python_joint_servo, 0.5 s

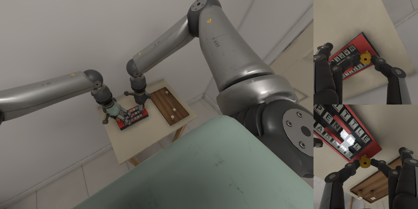R joints 104 26 -132 104 -53 2 -159, 511 -174 879, 4 -2 -100, 80 -60 4, 20, tips 0 -21 145, 23 78 145, 0 16 147, -23 78 145. L joints 89 8 -109 83 -70 3 35, 512 -7 879, -3 -3 -100, 66 75 -5, 20, tips 0 19 145, 23 -77 145, 0 -18 146, -23 -78 145. Torso joints 785. Base. Head -31 56. Camera 117 -38 1500, 48 -29 -83, -52 -85 0
right.servo_j([1.820, 0.459, -2.306, 1.812, -0.924, 0.029, -2.774])
right.gripper.move(0.020)
right.move_thumb(0.000, -0.021, 0.145)
right.move_index(0.023, 0.078, 0.145)
right.move_middle(0.000, 0.016, 0.147)
right.move_ring(-0.023, 0.078, 0.145)
left.servo_j([1.548, 0.132, -1.896, 1.453, -1.217, 0.053, 0.610])
left.gripper.move(0.020)
left.move_thumb(0.000, 0.019, 0.145)
left.move_index(0.023, -0.077, 0.145)
left.move_middle(0.000, -0.018, 0.146)
left.move_ring(-0.023, -0.078, 0.145)
torso.move(0.785)
base.move(0.000, 0.000, 0.000)
head.move(-0.548, 0.972)

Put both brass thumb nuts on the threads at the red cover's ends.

right.servo_j([1.817, 0.442, -2.306, 1.805, -0.931, 0.027, -2.773])
right.gripper.move(0.005)
right.move_thumb(0.000, -0.006, 0.139)
right.move_middle(0.000, -0.005, 0.137)
left.servo_j([1.544, 0.143, -1.897, 1.453, -1.211, 0.057, 0.599])
left.gripper.move(0.005)
left.move_thumb(0.000, 0.006, 0.139)
left.move_middle(0.000, 0.004, 0.137)
